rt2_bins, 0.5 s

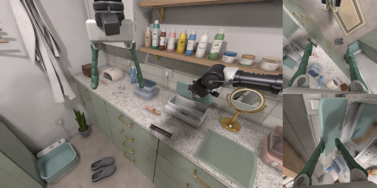R 842 -388 201, 78 -33 -53, -49 21 -85, 38. L 510 48 438, 0 0 -100, 0 100 0, 124. Camera 201 -5 602, 83 -4 -55, -5 -100 0

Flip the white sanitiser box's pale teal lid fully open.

0 160 96 134 134 146 128 177 128 128 128 128 128 128 0
